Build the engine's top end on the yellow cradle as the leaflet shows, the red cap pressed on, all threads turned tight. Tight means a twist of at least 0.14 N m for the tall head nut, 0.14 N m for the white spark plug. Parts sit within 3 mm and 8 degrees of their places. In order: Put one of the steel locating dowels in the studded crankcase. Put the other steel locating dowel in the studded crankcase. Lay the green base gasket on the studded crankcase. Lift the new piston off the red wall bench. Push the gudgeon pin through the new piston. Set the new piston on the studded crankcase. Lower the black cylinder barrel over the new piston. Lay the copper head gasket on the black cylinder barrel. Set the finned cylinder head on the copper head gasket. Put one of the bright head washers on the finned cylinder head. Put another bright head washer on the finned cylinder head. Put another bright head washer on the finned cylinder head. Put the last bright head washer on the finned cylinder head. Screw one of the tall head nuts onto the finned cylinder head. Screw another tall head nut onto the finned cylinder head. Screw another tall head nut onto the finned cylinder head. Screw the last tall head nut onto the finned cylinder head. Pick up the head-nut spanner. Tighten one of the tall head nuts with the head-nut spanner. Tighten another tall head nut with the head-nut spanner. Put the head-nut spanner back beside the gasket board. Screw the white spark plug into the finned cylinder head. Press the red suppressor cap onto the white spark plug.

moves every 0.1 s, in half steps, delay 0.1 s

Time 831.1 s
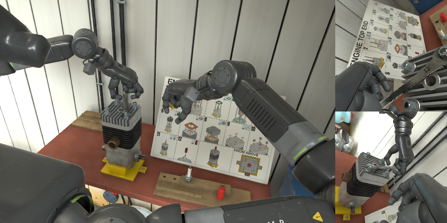C531 R510590395482596519434474570016t515525624i515569625m507543574r490541566l479540559e571571305 L472601434502599514401504486014t517473607i517433607m506456573r491460565l478460558e373570409

L498468501494502500500t499508501i499492500m500500501
L499458503487502500500t498511502i498488502
L498452505479500501500t499510501
L496456508475500502500
L498466505479502501500t500502500i500499500
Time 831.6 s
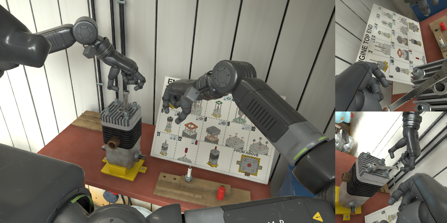C531 R510590395482596519434474570016t515525624i515569625m507543574r490541566l479540559e571571305 L472592435501600500401501486032t516485608i515421609m506456574r491460566l479461560e378567409

L497478503487502500500
L496488499
hold
hold
hold
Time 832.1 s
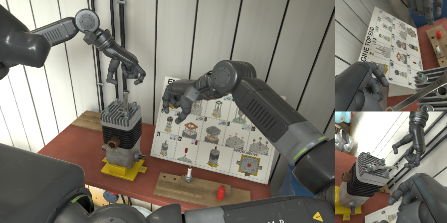C531 R510590395482596519434474570016t515525624i515569625m507543574r490541566l479540559e571571305 L472589435501600495401500487032t516486608i516421609m506456574r491460566l479461560e380566409

hold
Lt500501504i500497505m500500504
Lt502508512i502488513m499497522
Lt503517514i504480514m498476542
Lt497521510i506480509m499451543
Lt499517504i506487502m500443527
Lt500510500i505495500m502464508
